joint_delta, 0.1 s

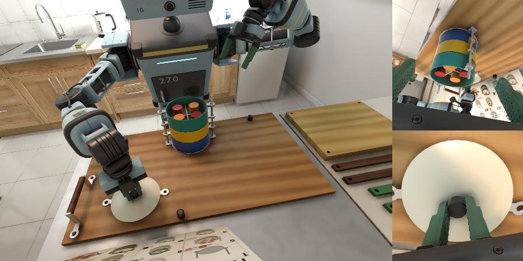R joints 110 25 -77 64 -101 96 -163, 639 -206 904, 0 0 -100, -34 94 0, 23. L joints 132 70 -58 136 124 -83 9, 325 197 1149, 21 -50 -84, 92 39 0, 110. Torso joints 393. Base. Camera 973 -30 1410, -75 8 -66, 16 98 -7

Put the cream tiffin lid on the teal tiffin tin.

R523499507503511525504477 L500501501501501500500500
